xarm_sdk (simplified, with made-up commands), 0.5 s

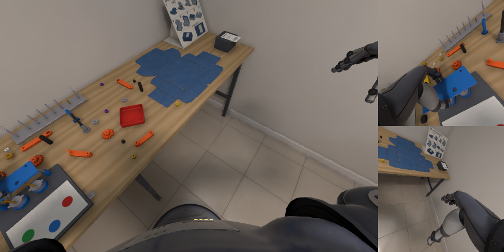R 379 -479 1129, 0 0 -100, 100 0 0, 96, tips 15 -12 123, 21 106 124, 4 106 125, -13 107 122, -28 104 102. L 300 530 916, -1 1 -100, -71 -71 0, 51, tips 15 -13 125, 24 -79 125, 6 -79 125, -10 -43 56, -22 -42 51. Base. Camera 120 -10 1396, 55 -8 -83, -14 -99 0
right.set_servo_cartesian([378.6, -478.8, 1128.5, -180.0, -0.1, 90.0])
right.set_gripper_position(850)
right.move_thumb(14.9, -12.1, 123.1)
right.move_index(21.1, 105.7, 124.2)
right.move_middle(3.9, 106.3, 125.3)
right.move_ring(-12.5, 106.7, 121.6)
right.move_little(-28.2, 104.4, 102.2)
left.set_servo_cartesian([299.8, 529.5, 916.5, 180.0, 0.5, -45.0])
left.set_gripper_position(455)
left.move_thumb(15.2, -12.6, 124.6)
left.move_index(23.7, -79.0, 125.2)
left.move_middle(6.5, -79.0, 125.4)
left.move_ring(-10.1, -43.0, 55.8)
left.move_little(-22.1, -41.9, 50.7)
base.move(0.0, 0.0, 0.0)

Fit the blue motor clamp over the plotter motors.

right.set_servo_cartesian([378.8, -478.9, 1128.4, -180.0, -0.1, 90.0])
right.move_thumb(14.9, -12.0, 123.1)
left.set_servo_cartesian([303.9, 530.5, 890.3, 178.6, 0.7, -44.5])
left.set_gripper_position(324)
left.move_thumb(15.5, -24.7, 123.5)
left.move_index(22.9, -73.9, 125.3)
left.move_middle(6.4, -72.8, 124.4)
left.move_ring(-10.4, -42.4, 56.0)
left.move_little(-21.7, -41.9, 50.6)
